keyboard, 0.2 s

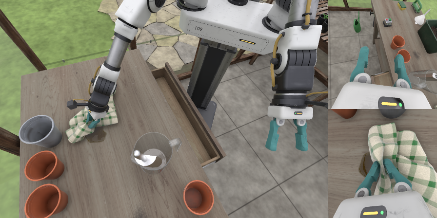R -263 593 285, -44 82 -37, -64 0 77, 4. L 308 348 124, 1 58 -81, -100 0 -1, 59. Camera 1511, 5 85 52, 100 -5 0

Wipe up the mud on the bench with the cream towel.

R> d1 f2 s1 x3
